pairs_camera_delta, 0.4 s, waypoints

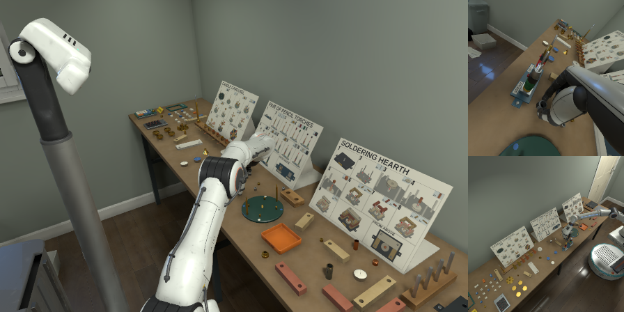R 14 141 1421, -4 90 43, -46 -40 79, 10, tips 21 44 177, 23 87 179, 8 62 106, -14 57 94, -31 56 84. Base. Camera 827, -7 -88 -48

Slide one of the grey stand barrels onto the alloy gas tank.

position x=+0 y=-7 z=-4 grip=-10 thumb thumb_x=+1 thumb_y=+9 thumb_z=-3 index index_x=+0 index_y=-7 index_z=-3 middle middle_x=+1 middle_y=+0 middle_z=-8 ring ring_x=+0 ring_y=+0 ring_z=-6 little little_x=+1 little_y=+1 little_z=-6 | base forward=+0 left=+0 turn_left=+0.0
